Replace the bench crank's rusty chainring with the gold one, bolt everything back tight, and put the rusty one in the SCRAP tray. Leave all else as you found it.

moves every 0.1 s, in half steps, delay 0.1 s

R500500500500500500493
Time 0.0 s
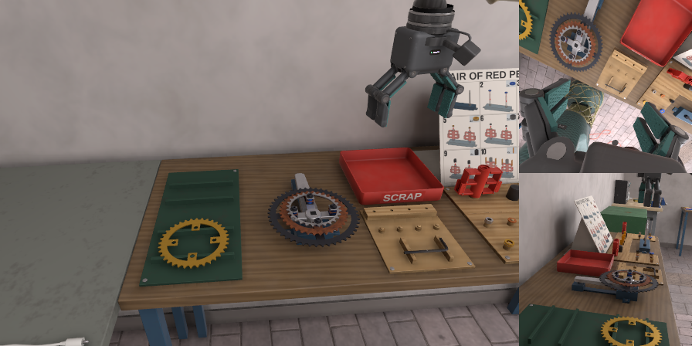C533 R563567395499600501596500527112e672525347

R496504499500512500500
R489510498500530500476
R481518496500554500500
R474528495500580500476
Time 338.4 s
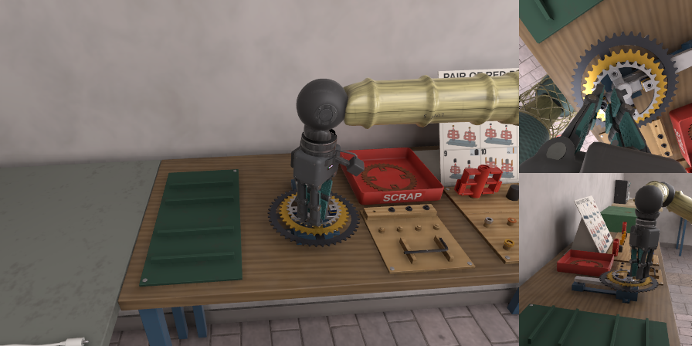C533 R524618393499600501560500580015e644562385

R500502498500506500500
R502502502500528500500
R505502505500566500500
R509502506500594500500
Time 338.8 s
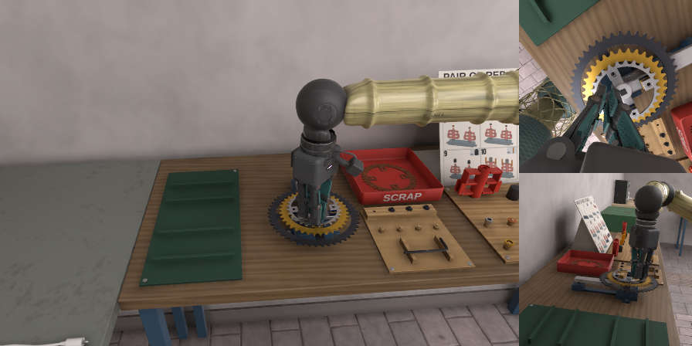C533 R524618393499600501571500571008e644562385

R511502506500604500500e510478488
R513502503498606500500e511476485
R513502501498606502500e510468481
R512502498500604500500e508464480
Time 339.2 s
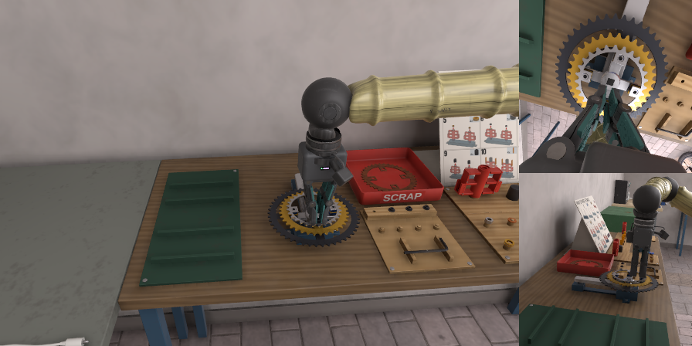C533 R526618394498600501600502500008e646556382

R511502496500604500500e506464480
R511502494500606500500
R509502492500606500500
R506502491498604500500
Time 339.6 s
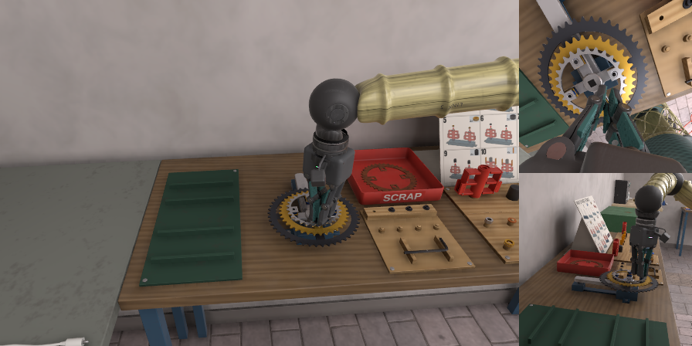C533 R529618393498600502570502429008e648548377

R504502489498604500500
R501502487500606500500
R499502488500606500500
R496502489498604500500
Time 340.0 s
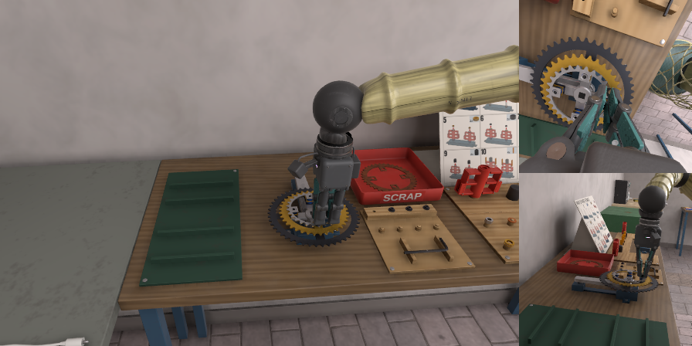C533 R530618390498600502499502400008e648539371

R494502489498606500500
R492502490498608500500
R490502490500608500500
R486502493500610500500
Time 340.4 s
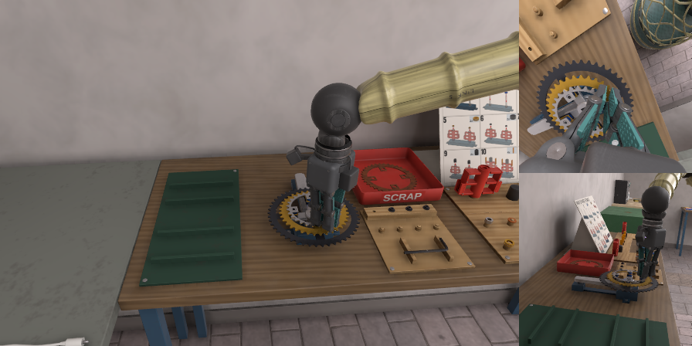C533 R529618388499600501427500431008e643528364

R487502495500608500500
R489502498500572500500
R496502501500528500500
hold
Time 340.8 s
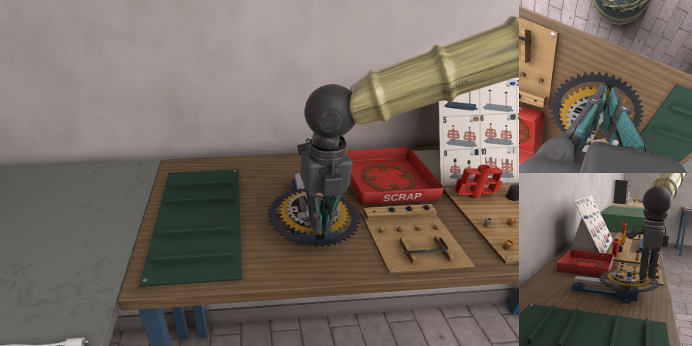C533 R527618387499600502401499488008e635517356

hold
R496502501500530500500
R492502502500562500500
R490502502500572500500
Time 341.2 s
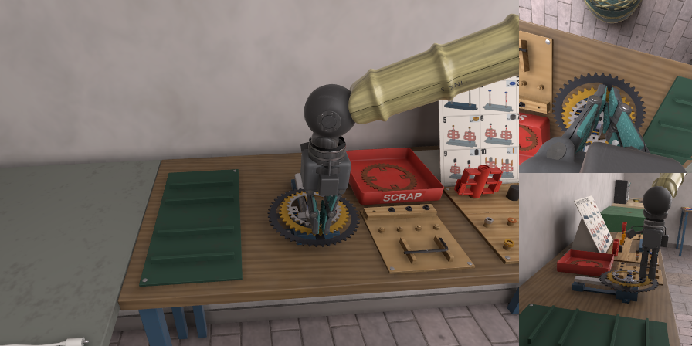C533 R526618387499600501400499504008e634515355

R491502504500574500500
R491502504500574500500
R491502506500574500500
R491502506500574500500e478488484
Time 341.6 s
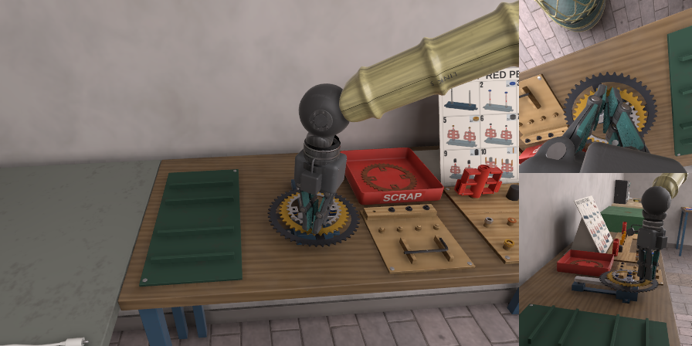C533 R524618387499600501417499556008e626508348

R493502506500570500500e494502501
R497502505500544502500e499504504
hold
hold
